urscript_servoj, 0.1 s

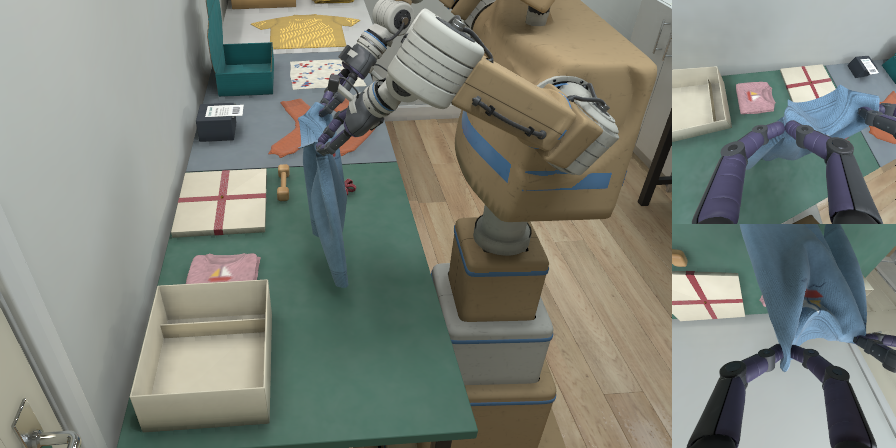R joints 124 21 -96 133 -69 -19 107, 406 -67 1151, 62 35 -70, -23 94 26, 1, tips 0 -6 145, 0 11 146. L joints 124 22 -97 134 -69 -20 -73, 408 71 1150, 63 -34 -70, -23 -94 25, 0, tips 0 9 144, 0 -7 144. Torso joints 556. Base. Camera 393 1047 1694, -1 -80 -60, -100 2 -1
servoj([2.1676, 0.3593, -1.6818, 2.3207, -1.2012, -0.3318, 1.8728]) # right
rq_move(253) # right
set_thumb([0.000, -0.006, 0.145]) # right
set_index([0.000, 0.011, 0.146]) # right
servoj([2.1678, 0.3787, -1.6958, 2.3350, -1.1977, -0.3441, -1.2798]) # left
rq_move(255) # left
set_thumb([0.000, 0.009, 0.144]) # left
set_index([0.000, -0.007, 0.144]) # left
set_torso([0.556])
set_base([0.000, 0.000, 0.0000])

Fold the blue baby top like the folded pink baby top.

servoj([2.1687, 0.3591, -1.6810, 2.3213, -1.2016, -0.3309, 1.8741]) # right
rq_move(255) # right
set_thumb([0.000, 0.008, 0.138]) # right
set_index([0.000, -0.010, 0.135]) # right
set_thumb([0.000, -0.008, 0.135]) # left
set_index([0.000, 0.019, 0.129]) # left
set_base([0.000, 0.000, 0.0003])
